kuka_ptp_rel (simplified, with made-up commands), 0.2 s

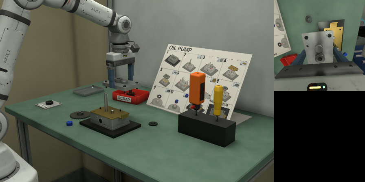R joints -1 19 95 0 65 86, 582 5 161, 0 0 -100, -100 -8 0, 90. Torso joints 448. Camera -182 -963 491, 63 72 -29, 75 -66 -2

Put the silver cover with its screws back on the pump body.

PTP_REL {A1 0.65, A2 -5.13, A3 6.26, A4 0.00, A5 -1.11, A6 -0.65}
GRIP(79.9)
